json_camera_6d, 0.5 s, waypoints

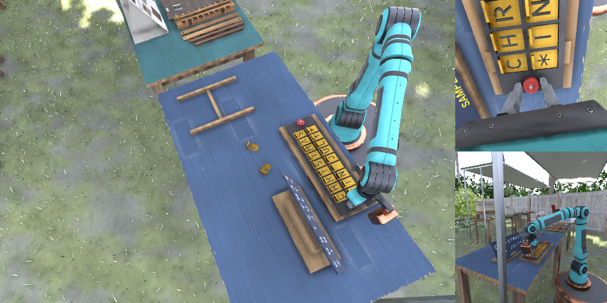R 469 184 1013, 10 49 87, 88 -45 15, 36. Base. Camera 1918, -10 -48 -87
{"arm": {"position": [0.469, 0.184, 1.013], "rotation": [-0.468, -0.746, 0.473, 0.878, -0.455, 0.152], "gripper": 0.036}, "base": [0.000, 0.000, 0.000]}

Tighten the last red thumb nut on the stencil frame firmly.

{"arm": {"position": [0.469, 0.185, 1.014], "rotation": [0.039, -0.875, 0.482, 0.994, -0.015, -0.107], "gripper": 0.000}, "base": [0.000, 0.000, 0.000]}
